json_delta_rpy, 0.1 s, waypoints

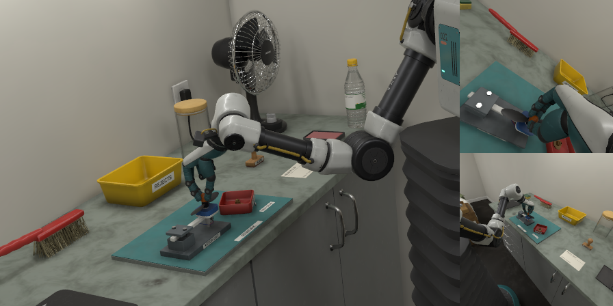R 551 -291 107, 1 1 -100, 69 -73 0, 6, tips 16 36 124, 23 55 125, 6 59 126, -10 43 56, -22 41 51. Base. Camera 709 1344 742, -13 -94 -31, -97 18 -14

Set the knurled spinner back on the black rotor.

{"arm": {"position": {"x": -0.4, "y": -0.3, "z": -0.6}, "rotation": {"roll": -0.6, "pitch": 0.3, "yaw": -15.7}, "grip": 0.00, "thumb": {"thumb_x": -0.2, "thumb_y": 14.8, "thumb_z": -5.0}, "index": {"index_x": -1.2, "index_y": -6.7, "index_z": -2.7}, "middle": {"middle_x": -0.5, "middle_y": -9.3, "middle_z": -4.2}, "ring": {"ring_x": -0.2, "ring_y": -0.3, "ring_z": 0.1}, "little": {"little_x": 0.7, "little_y": -0.7, "little_z": 0.6}}, "base": {"forward": 0.1, "left": 0.0, "turn_left": 0.0}}
